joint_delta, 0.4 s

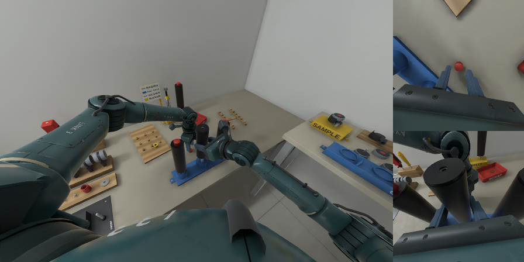R joints 40 21 -62 106 34 -46 13, 473 95 181, 47 73 -50, 84 -54 0, 49. L joints 80 24 -110 64 -88 65 -53, 550 177 45, -1 0 -100, 100 -7 -1, 36. Torso joints 377. Base. Head 15 43. Camera 109 22 600, 70 19 -69, 26 -97 0

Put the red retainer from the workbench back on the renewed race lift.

R494502498494499511496490 L475483500463497484485498 B500500500 E499500
